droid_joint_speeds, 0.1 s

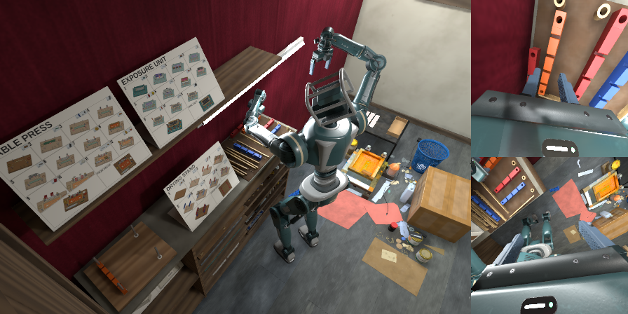R joints 163 35 -130 85 -38 108 -143, 372 -238 498, 0 0 -100, 0 -100 0, 110. L joints 81 6 -81 54 -113 87 -21, 611 47 102, 18 7 -98, -92 -35 -20, 36. Torso joints 428. Base. Camera -671 974 1430, 57 -35 -74, -53 -85 -1

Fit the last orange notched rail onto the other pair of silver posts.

[0.00, 0.00, 0.00, 0.00, 0.00, 0.00, 0.00, 0.00, -0.05, 0.00, -0.03, -0.03, -0.02, -0.07, -0.06, 0.67, -0.001, 0.000, 0.000, 0.00]
